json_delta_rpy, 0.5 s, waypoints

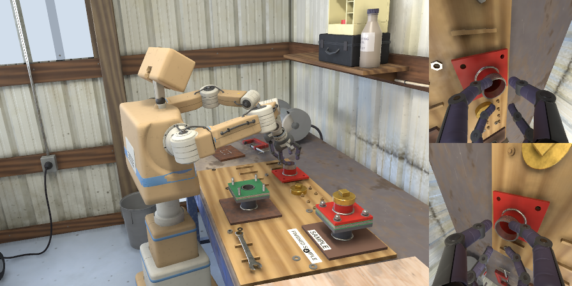R 579 -49 116, 49 14 -86, -87 14 -47, 27, tips 0 -22 146, 0 21 147. L 592 30 116, 42 -28 -86, 87 -13 47, 27, tips 0 22 146, 0 -22 147. Base. Camera -286 -1391 740, 33 89 -32, 93 -37 -7

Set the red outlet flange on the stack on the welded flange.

{"right": {"position": {"x": 0.9, "y": 3.7, "z": -27.9}, "thumb": {"thumb_x": 0.0, "thumb_y": -0.1, "thumb_z": 0.1}, "index": {"index_x": 0.0, "index_y": 0.4, "index_z": 0.1}}, "left": {"position": {"x": -1.1, "y": -4.1, "z": -27.6}, "rotation": {"roll": 0.0, "pitch": 0.1, "yaw": 0.5}, "thumb": {"thumb_x": 0.0, "thumb_y": 0.1, "thumb_z": 0.1}, "index": {"index_x": 0.0, "index_y": 0.5, "index_z": 0.1}}, "base": {"forward": 0.0, "left": 0.2, "turn_left": 0.0}}
